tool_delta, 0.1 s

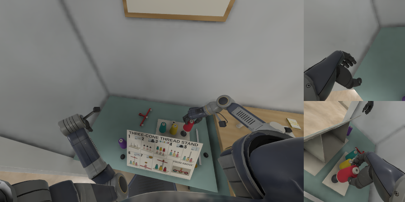R 253 608 304, -1 100 0, -99 -1 10, 34, tips 15 21 124, 24 70 125, 6 71 125, -10 42 56, -22 42 51. L -379 566 255, 0 100 0, 76 0 -65, 50, tips 15 -15 124, 21 -79 126, 4 -79 125, -12 -80 122, -27 -82 109. Base. Camera 822, 0 78 62, 100 0 0

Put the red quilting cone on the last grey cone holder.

R500500516500500500485t502519495i499490498m500490497r500500500l500500500 L500500500500500500501t500500500i500500500m500500500r500500500 B500500500
